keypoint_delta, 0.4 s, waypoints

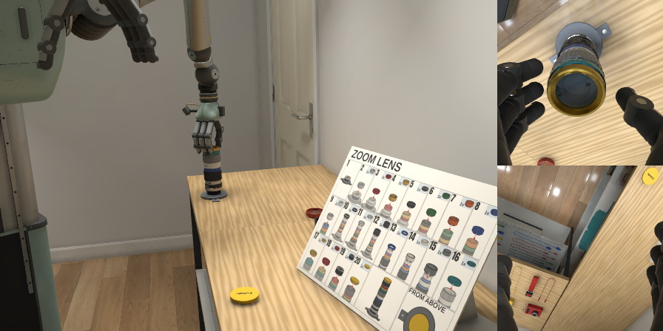R -215 15 752, 0 100 0, 77 0 64, 126, tips 0 -75 145, 23 74 147, 0 74 147, -23 74 147. L -136 342 1656, 0 100 -1, 44 1 90, 68, tips 0 43 145, 23 -41 146, 0 -42 146, -23 -42 146. Base. Camera 1363, -1 24 97, 100 5 0

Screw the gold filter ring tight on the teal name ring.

R500500500 L497500500423500505578500495t500500500i500500500m500500500r500500500 B500500500
